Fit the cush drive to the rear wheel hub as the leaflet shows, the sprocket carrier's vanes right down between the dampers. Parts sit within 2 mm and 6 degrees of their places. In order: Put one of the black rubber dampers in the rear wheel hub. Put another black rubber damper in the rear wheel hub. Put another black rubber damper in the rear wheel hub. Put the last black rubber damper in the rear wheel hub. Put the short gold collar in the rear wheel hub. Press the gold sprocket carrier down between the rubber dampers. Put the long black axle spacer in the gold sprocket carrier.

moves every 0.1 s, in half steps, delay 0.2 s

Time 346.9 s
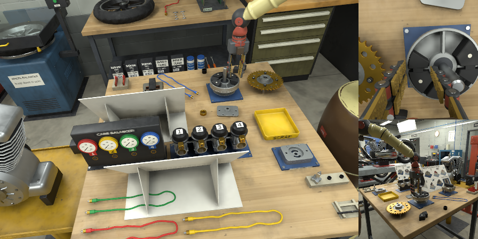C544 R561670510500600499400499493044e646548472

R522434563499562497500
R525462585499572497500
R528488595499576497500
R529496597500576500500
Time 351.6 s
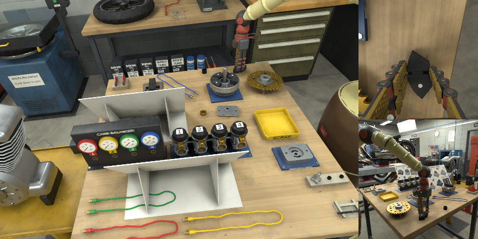C544 R575692558500600500478500598039e643564499

R503384499
R501382496
R495388483
R487396466500502500500
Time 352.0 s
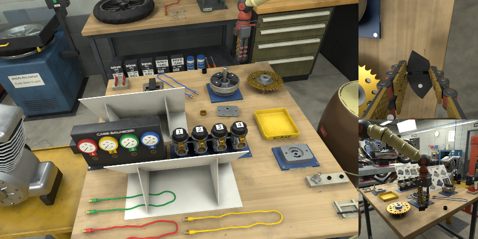C544 R576671558500600500478500598039e648555494

R474424436500504500500
R464452411500506500500
R461478397500506500500
R459490396500506500500
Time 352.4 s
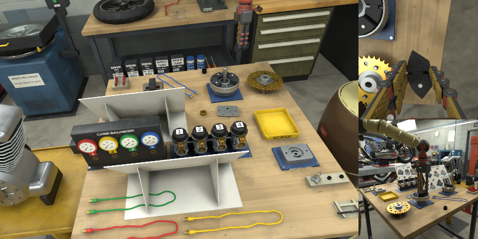C544 R572653549500600500480500598039e650548486

R459496396498506499500
R459496396497506501500
R459496394497506501500
R459494394499506502500
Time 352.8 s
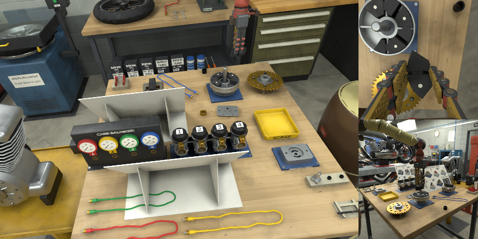C544 R562651527500600501485499599039e648546476

R459498396500506500500
R460508398500506500500
R468538418497506501500
R478566443497504501500
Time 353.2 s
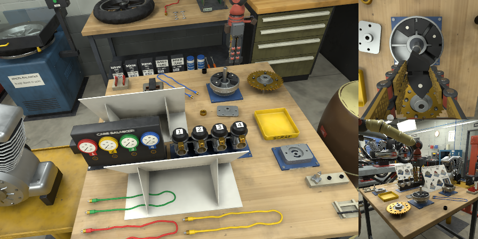C544 R553652506500600501489499599039e644546467

R491580471
R499570491499502502500
R504548501
R506528502
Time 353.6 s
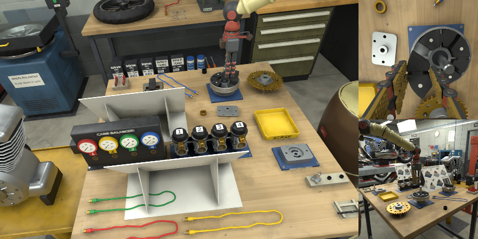C544 R548666495500600501492499600039e639551466

hold
R503500499
hold
hold
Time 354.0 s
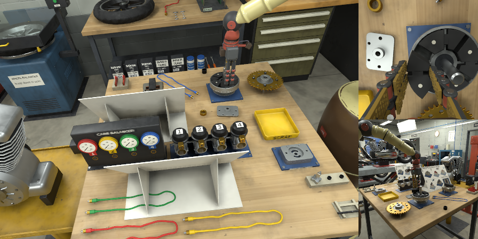C544 R549671495500600500492500600039e638552466

R502498501
R501500504
R500504506
R500504506
R501506504
